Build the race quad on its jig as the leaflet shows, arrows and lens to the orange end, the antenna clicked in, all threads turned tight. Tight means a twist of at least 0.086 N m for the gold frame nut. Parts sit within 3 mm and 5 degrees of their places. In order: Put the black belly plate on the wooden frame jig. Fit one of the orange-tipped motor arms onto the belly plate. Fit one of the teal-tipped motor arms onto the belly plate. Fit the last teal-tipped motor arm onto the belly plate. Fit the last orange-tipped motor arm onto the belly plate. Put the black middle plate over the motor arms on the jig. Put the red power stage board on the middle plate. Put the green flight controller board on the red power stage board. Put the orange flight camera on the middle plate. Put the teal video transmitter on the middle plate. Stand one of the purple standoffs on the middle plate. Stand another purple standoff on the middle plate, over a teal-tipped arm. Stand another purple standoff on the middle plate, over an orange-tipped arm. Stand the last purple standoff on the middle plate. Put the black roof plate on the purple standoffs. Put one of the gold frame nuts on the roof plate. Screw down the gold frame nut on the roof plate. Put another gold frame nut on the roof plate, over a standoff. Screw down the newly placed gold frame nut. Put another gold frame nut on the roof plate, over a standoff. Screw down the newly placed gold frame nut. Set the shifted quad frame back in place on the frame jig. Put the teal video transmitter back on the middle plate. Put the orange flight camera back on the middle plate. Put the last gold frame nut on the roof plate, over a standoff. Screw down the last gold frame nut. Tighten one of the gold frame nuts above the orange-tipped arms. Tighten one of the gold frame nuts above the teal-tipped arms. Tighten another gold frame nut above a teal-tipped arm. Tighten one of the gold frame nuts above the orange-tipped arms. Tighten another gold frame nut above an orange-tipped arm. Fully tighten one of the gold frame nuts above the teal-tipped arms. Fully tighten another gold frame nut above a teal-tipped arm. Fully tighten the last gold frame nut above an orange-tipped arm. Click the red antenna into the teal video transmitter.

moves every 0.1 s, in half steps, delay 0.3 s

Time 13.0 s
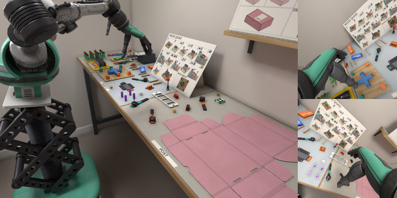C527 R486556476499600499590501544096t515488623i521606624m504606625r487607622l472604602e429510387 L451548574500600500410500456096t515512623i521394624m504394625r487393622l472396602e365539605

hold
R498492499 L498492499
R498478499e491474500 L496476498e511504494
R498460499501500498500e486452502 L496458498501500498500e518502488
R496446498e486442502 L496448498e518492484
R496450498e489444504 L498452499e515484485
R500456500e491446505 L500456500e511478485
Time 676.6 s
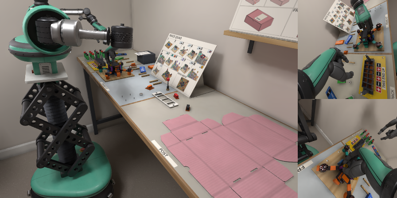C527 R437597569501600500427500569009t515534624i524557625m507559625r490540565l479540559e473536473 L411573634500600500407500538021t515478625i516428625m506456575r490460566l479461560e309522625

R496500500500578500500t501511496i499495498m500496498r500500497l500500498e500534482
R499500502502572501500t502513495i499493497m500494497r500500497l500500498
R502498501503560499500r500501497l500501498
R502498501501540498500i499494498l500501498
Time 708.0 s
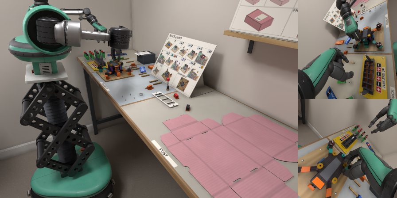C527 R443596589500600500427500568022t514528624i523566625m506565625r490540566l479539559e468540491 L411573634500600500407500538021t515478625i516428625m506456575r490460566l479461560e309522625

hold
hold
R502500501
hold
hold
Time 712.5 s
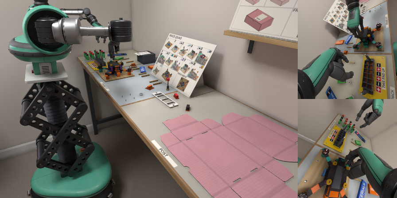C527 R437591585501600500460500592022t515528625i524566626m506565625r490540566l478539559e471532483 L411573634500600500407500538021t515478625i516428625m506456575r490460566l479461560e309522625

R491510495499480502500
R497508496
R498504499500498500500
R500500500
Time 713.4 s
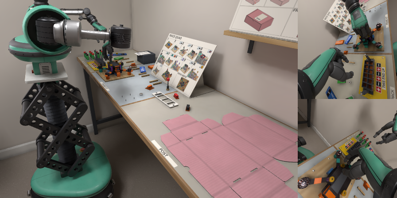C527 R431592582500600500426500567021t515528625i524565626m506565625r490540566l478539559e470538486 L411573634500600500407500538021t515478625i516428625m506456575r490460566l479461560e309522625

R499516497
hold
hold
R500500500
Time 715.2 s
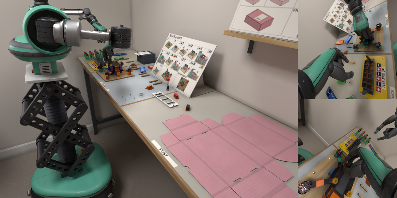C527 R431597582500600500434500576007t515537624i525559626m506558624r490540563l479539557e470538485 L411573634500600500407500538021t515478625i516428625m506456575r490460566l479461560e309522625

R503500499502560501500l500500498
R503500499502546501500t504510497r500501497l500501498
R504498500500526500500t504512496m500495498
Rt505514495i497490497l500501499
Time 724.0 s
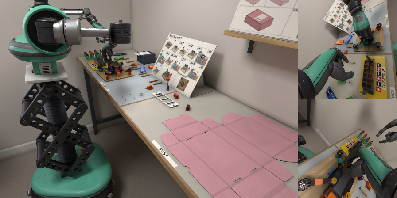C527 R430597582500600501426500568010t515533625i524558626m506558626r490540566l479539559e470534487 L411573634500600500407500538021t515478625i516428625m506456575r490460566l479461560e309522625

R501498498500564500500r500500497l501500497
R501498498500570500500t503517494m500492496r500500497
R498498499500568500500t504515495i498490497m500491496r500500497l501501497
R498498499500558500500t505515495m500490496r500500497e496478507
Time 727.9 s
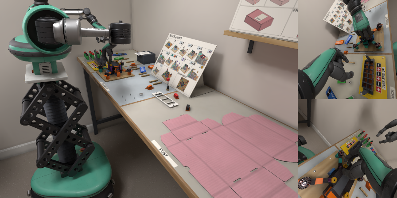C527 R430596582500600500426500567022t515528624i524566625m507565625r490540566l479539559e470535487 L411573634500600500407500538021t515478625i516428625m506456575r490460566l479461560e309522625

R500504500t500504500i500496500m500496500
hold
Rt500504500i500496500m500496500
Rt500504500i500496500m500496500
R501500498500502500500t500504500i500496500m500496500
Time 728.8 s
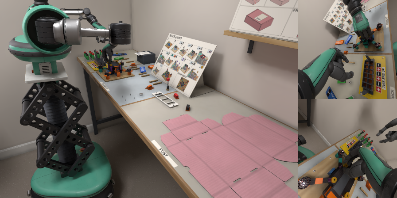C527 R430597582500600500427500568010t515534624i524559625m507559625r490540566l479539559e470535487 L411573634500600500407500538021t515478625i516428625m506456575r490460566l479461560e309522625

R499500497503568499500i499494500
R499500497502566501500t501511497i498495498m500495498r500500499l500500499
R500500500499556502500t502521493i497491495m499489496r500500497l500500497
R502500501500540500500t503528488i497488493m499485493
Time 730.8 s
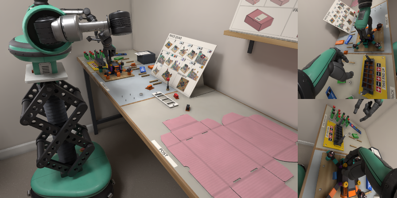C527 R430596581500600500494500600023t515527624i523565625m506565625r490540566l478539559e471524485 L411573634500600500407500538021t515478625i516428625m506456575r490460566l479461560e309522625

hold
hold
R498498499
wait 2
R500500500
hold
R500500500500492500500t500501500
R500498500500476500500t500508498i500497499m500496499r500500499l501500499
R500498500498458499500t500502500i500499500m500498500l501500500
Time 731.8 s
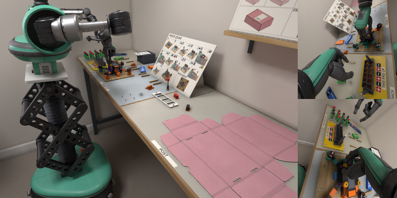C527 R430596581500600500494500600022t515528624i523565625m506565625r490540566l478539560e471524485 L411573634500600500407500538021t515478625i516428625m506456575r490460566l479461560e309522625

R502500501498442499500t500506499i500498500m500497499
R501500503500432500500t500498501i500501501m500501501
R501498503500426500500t500503499i500499500m500498500
R498500499500424500500t500497501m500501501
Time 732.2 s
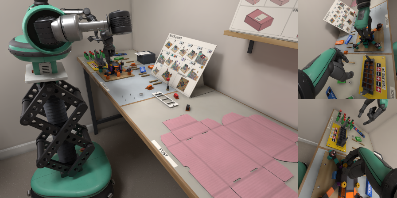C527 R430596581501600500477501597016t515533624i523564625m506563625r490540566l479539559e471523484 L411573634500600500407500538021t515478625i516428625m506456575r490460566l479461560e309522625

R498500499501424503500i500499500m500501500e488546532
R497500501501430503500
R497498501500446500500
R498500499501464498500
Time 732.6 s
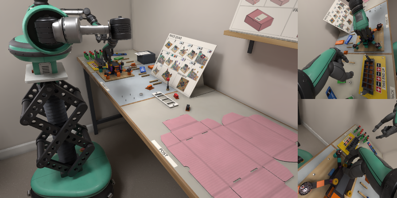C527 R430596582501600500431501573014t515533624i523563625m506562625r490540566l479539560e470531487 L411573634500600500407500538021t515478625i516428625m506456575r490460566l479461560e309522625

hold
R500498500500496500500
hold
hold
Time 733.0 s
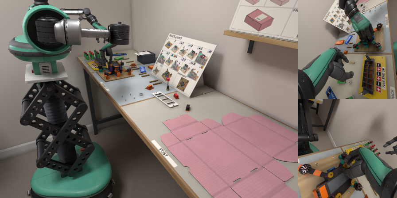C527 R430596582500600500408500540017t515531625i523563625m506563625r490540566l479539560e467537494 L411573634500600500407500538021t515478625i516428625m506456575r490460566l479461560e309522625

R502506501t500506500i500495500m500495500
R504510502
Rt500506500i500495500m500495500
Rt500500499i500495500m500495500r500500501
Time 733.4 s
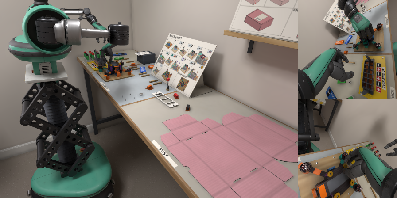C527 R430596582500600500407500538017t515531625i523563625m506563625r490540566l479539560e467537494 L411573634500600500407500538021t515478625i516428625m506456575r490460566l479461560e309522625

Ri500494500m500495500
R499504502500502500500i500494500m500495500
R500502500500512500500i500495500m500495500
R501502498500526500500t501511497i498495497m500496497r499500498l500500499
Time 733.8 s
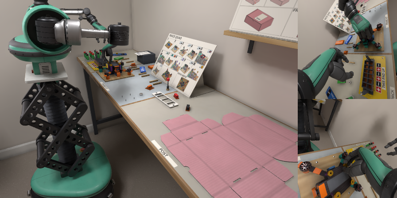C527 R430597582500600500408500538007t515535625i524558626m506557625r491540566l479539560e467537494 L411573634500600500407500538021t515478625i516428625m506456575r490460566l479461560e309522625

R503502499500544500500t502522493i497490495m499492495r500500497l500500497e515478472
R503502499500556500500t503528488i496487493m499489493r500500497
R498500499500562500500t503525489r500500497l501501497 Li499500500
R496502503500560500500i496486494m500494496r500500497l501501497
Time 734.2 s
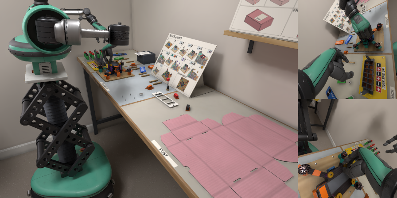C527 R430597582500600500411500546002t515535624i524552626m506552625r490540566l479539560e468537492 L411573634500600500407500538021t515478625i516428625m506456575r490460566l479461560e309522625

R496506503500550500500t504518492r500500497
R499512502500536500500r500500497l500500498
R497512501500520500500m501496498r500500497l500500498e499482502
Re498492504
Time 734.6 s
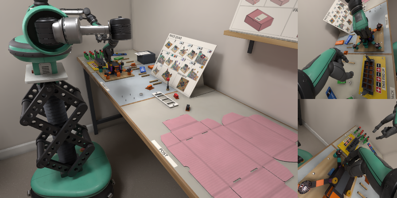C527 R431596582501600500439500579000t514544621i524554626m505546621r490540562l479540556e470529486 L411573634500600501407500538021t515478625i515428625m506456575r490460566l479461560e309522625

R497512501499502502500r500501498l500501498
Rt503519491
Rt503519491
R496514503t502512495i497493496m499501500r500500501l500500501
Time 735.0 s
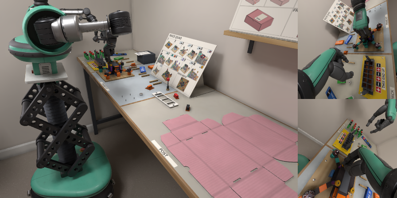C527 R431595582501600501453500588000t515544622i525553625m506546621r490540559l479540553e471524485 L411573634500600500407500538021t515478625i515428625m506456575r490460566l479461560e309522625

Rt500497500i499502499m500510502r500499502l501499505
Rt500487502i499510500m501517504r499500505l500499504
Rt500486503i500512501m501517504r500500505
Rt500486503i500512501m500513504r500500503l500500502
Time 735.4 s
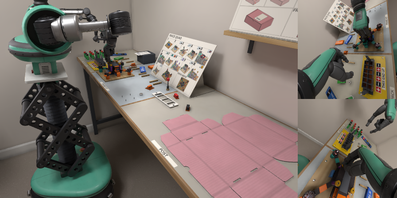C527 R431595582500600501454499589000t515543622i525553625m506546621r491541558l479541552e471524485 L411573634500600500407500538021t515478625i515428625m506456575r490460566l479461560e309522625

Rt501486504i499505501r500500502
Rt501485503i499501500r500500502l500500502
Rt501484504i500499500m500499500r500500502l500500502
R503510495t502482504m500499500r500500502
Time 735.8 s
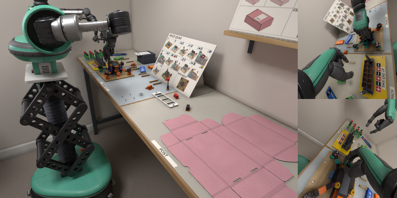C527 R430595583500600501454499589012t514538622i524565625m506564625r490540563l479540557e470524486 L410573634500600500407500538021t515478625i515428625m506456575r490460566l479461560e309522625

R503506495t502481504i500499500
Rl500499501
Rt499504500
R500498500t499509499
Rt499509499
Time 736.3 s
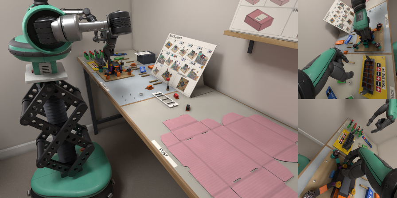C527 R430596582500600500454500589027t516522625i524565625m506564625r490540566l478540559e471524485 L410574634500600500407500538021t515478625i515428625m506456575r490460566l479461560e309522625

R500496500t500504499i500501500m500501500
R500488500
R502478496
R510476481500494500500
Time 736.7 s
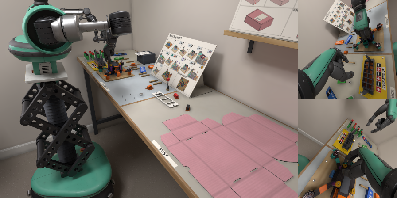C527 R430596582500600500454500589022t515527625i524564625m506564626r490540566l478539560e471524485 L411573634500600500407500538021t515478625i515428625m506456575r490460566l479461560e309522625

R518478462500486500500
R529486445500480500500e512506443
R533496438498478499500e510510442
R525504452498482499500e506514458
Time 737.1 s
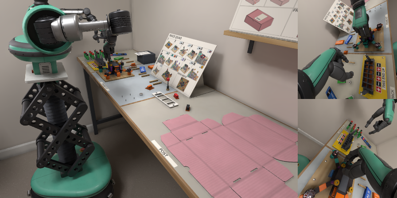C527 R431593581500600500452500588021t515529624i524565625m506565626r490540566l478539560e471523483 L411573634500600500407500538021t515478625i515428625m506456575r490460566l479461560e309522625

R514510473500490500500e502512479
R505508491
hold
hold
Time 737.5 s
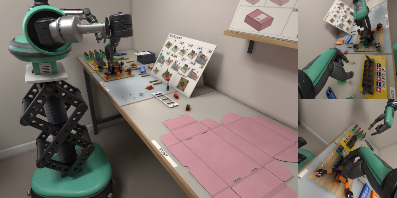C527 R437591569501600500440500580021t515529624i524565625m506565626r490540566l478539560e473525472 L411573634500600500407500538021t515478625i515428625m506456575r490460566l479461560e309522625

hold
R500518500504500505500t500501500m500499500
R497532501509498509500i500499500
R498526499512498511500
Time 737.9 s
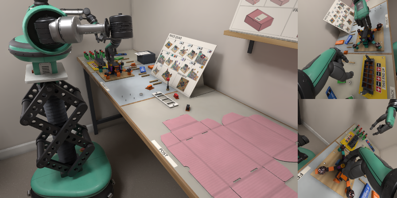C527 R438592568501600501439500579021t515529624i524565625m506565626r490540566l478539560e473526471 L410573634500600500407500538021t515478625i515428625m506456575r490460566l479461560e309522625

R503508499513500509500
hold
hold
R498500499
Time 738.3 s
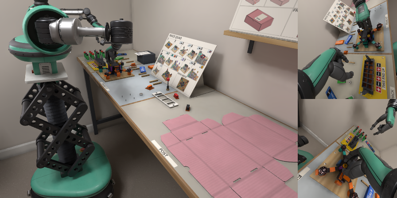C527 R437597569495600506439492579020t515529624i524565625m506564626r490540566l478539560e473532468 L411573634500600500407500538021t515478625i515428625m506456575r490460566l479461560e309522625

hold
Rt500503500i500497500m500497500
R500502500t500505500i500495500m500495500
R500504500i500495500m500494500
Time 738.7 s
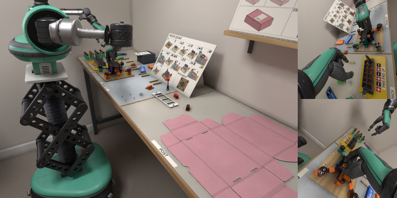C527 R437597569493599509439488578020t515529624i524564625m506564626r490540566l478539560e473533466 L411573634500600500407500538021t515478625i515428625m506456575r490460566l479461560e309522625

Rt500505500i500495500m500495500
Rt500504499i500497499m500498499
Rt501513496i499493498m500494497r500500498l501501498
R500502500500502500500t500502500i500498500m500499500r499500500l501500500
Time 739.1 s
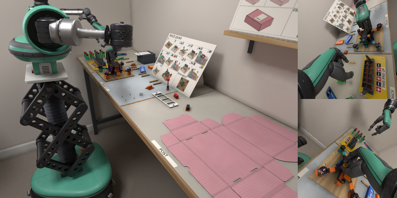C527 R437597569493599509439488578011t515533624i524560626m506560626r490540566l478539560e473534467 L411573634500600500407500538021t515478625i515428625m506456575r490460566l479461560e309522625

R500502500500514500500t500504499i499498500m500498500
R498502499500528500500t502511496i498494498m500496498r500501498l500500498
R498502499500540500500t502518493i498490496m500492496r500500497l501500497
R496502498500550500500t502512496i499493497m500496498e500474491
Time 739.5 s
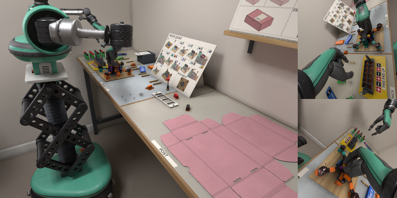C527 R438597569493599509440488579002t515538623i524557625m506555624r490540565l479539559e473533466 L411573634500600500407500538021t515478625i515428625m506456575r490460566l479461560e309522625

R495502497500556500500i498492497m500497499r500500497l501501497e499500488
R492502498502558501500t503506498i498493498m500501501
R491502500502552501500t502504499i498493498r500500497l500500498
R493502501502542501500t502502499i498494498m500502501r500500497l500500498
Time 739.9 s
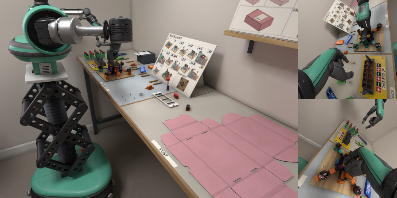C527 R438597568496599511463489592000t514543622i525558625m506549622r490540563l479539557e473528464 L411573634500600500407500538021t515478625i515428625m506456575r490460566l479461560e309522625

R495502502500526500500t502501500i498495498m500502501l500500498
Rt502500500i499497499m500503501r500501498l500501499
Rr500502500
Rt503502500m500501501r500501501l500501501
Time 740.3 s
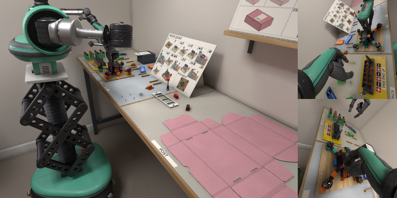C527 R438597568500599512499488599000t513542622i524557626m506551623r490540560l479539554e473534462 L411573634500600500407500538021t515478625i515428625m506456575r490460566l479461560e309522625

Rt503505499i499496499m500499500
Rt502508498r499500500l501500500
Rt501505499r500501498l500501498
Rt501503499i499498499l500500499
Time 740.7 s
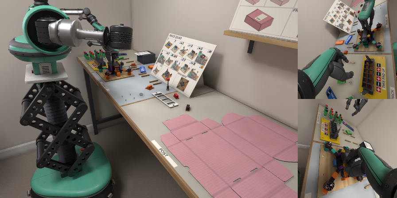C527 R437597568501599512504488599002t513538623i524557625m506554624r490542559l478540553e473535463 L411573634500600500407500538021t515478625i515428625m506456575r490460566l479461560e309522625

Rt501502499m501500500r500500499
Rt501501500r500499502l501499501
Ri499498500m501501500r500499503l501499502
hold
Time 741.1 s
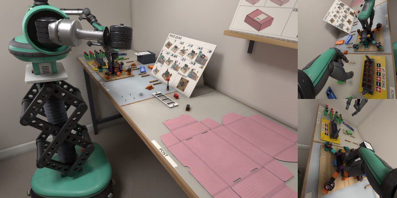C527 R437597568501599512504488599000t515540623i524556625m505552624r490543557l478541552e473535463 L411573634500600500407500538021t515478625i515428625m506456575r490460566l479461560e309522625

Rt500501500i500499500
Rt500501500i500500499
Rt500499500i500501499m500503500
Rt500497500i500503500m500505501r500500501l500500501
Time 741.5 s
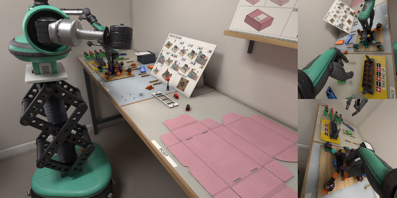C527 R437597568501599512503488599001t515538624i524556625m506553624r490541560l479540554e473535463 L410573634500600500407500538021t515478625i515428625m506456575r490460566l479461560e309522625

Ri499503500m500505500
Rt500494500i499505500m500508501r500499503l500500502
Rr500499504l501499503
Rl501499503
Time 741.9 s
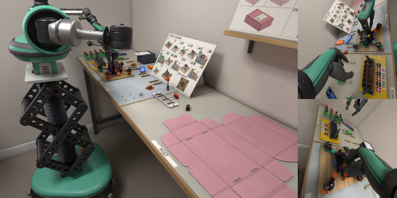C527 R437597568501599512504488599007t515535624i525559625m506556624r490541561l478540555e473535463 L411573634500600500407500538021t515478625i515428625m506456575r490460566l479461560e309522625

Rr500500502
Rm500503501l500500501
Rl500500501
R500500500
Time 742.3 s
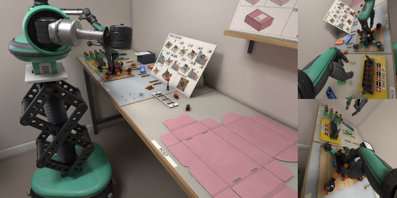C527 R437597568501599512504488599018t515530624i524564625m506562625r490540565l479539558e473535463 L410573634500600500407500538021t515478625i515428625m506456575r490460566l479461560e309522625

R500498500
Rr500500501
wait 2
R503498499497480501500
R504498502493460501500
R505498503489446499500
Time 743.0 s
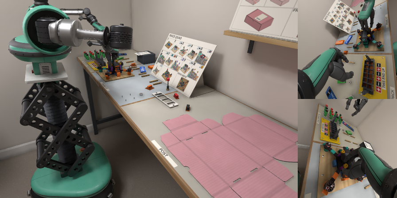C527 R437597568501599512504488599020t515529624i524564625m506565625r491540566l478539559e473535463 L411573634500600500407500538021t515478625i515428625m506456575r490460566l479461560e309522625

R503498504488438496500
R500496504490436497500
R497496505492442498500
R496498503495454497500
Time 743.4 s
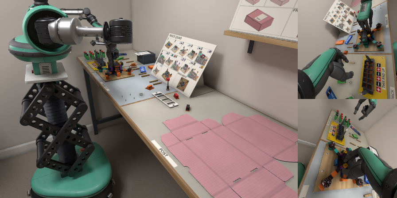C527 R438597568499600507479493597020t515529624i524564625m506564625r491540566l478539559e473528465 L411573634500600500407500538021t515478625i515428625m506456575r490460566l479461560e309522625

R498504499496474498500
R498508499
hold
hold
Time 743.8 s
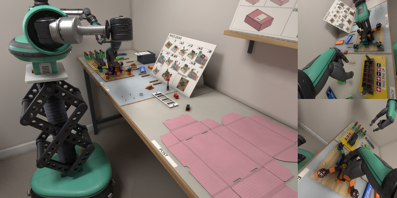C527 R438597569500600501441500581020t515529624i524564625m506565625r491540566l478539559e473529471 L411573634500600500407500538021t515478625i515428625m506456575r490460566l479461560e309522625

hold
R501500498500488500500t500501500m500499500
R501496498500474500500
R498494499498458499500i500499500
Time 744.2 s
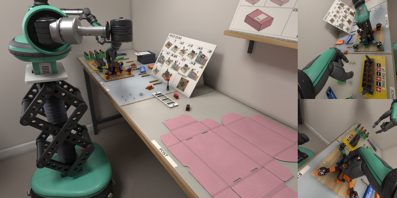C527 R438597569500600500438500579019t515529624i524564625m506564625r491540566l478539559e473530472 L410573634500600500407500538021t515478625i515428625m506456575r490460566l479461560e309522625

R498496499498448499500e494516533
R497500501500452500500
R499498502502464501500
R500500500500482500500
